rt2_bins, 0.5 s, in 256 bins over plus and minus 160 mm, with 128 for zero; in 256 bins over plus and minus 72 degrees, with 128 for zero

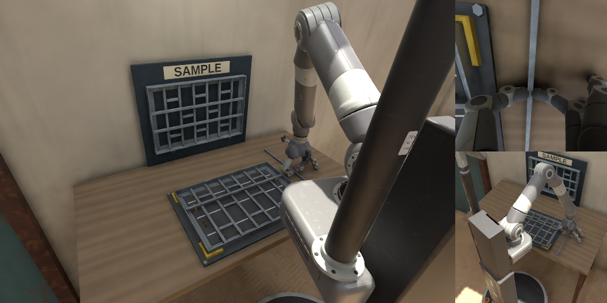R 539 -99 3, 2 -6 -100, 31 -95 6, 3, tips 0 -16 157, 30 111 168, 0 11 159, -30 110 168. Base. Camera -283 420 680, 82 -20 -53, -21 -98 3

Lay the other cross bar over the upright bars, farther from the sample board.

0 117 143 166 128 128 116 255 128 128 128 128 125 130 128 128 128 128 124 130 128 128 128
